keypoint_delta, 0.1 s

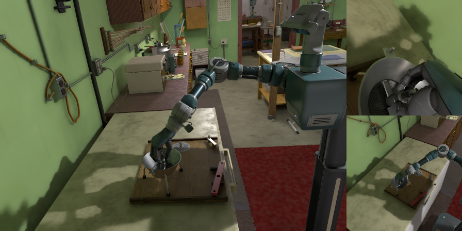R -106 613 923, -6 100 1, -91 -5 -41, 16, tips 15 30 124, 24 61 125, 7 61 126, -10 43 56, -22 42 51. Base. Camera 739, -4 41 91, 100 10 0

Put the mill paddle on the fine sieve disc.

R500499500488498495513500506t500501500i500501500m499500500r499500500l500500500
